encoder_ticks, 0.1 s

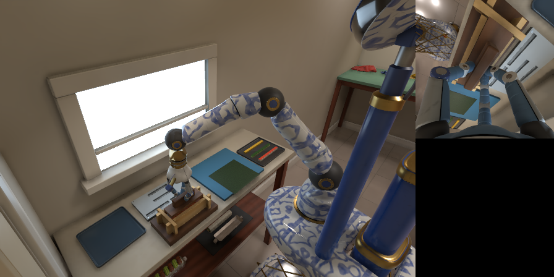R joints -31 37 29 84 -19 64 57, 399 396 124, 0 0 -100, 99 10 0, 11, tips 0 -29 146, 5 3 147, -6 3 146. Torso joints 533. Base. Camera -190 722 798, 67 -52 -54, -62 -78 -1
1699,2466,2374,3000,1832,2781,2694,11,0,-29,146,5,3,147,-6,3,146,533,0,0,2048

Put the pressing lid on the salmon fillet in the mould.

1698,2464,2372,3009,1829,2771,2699,9,0,-18,142,-9,-5,137,8,-4,137,533,0,0,2048
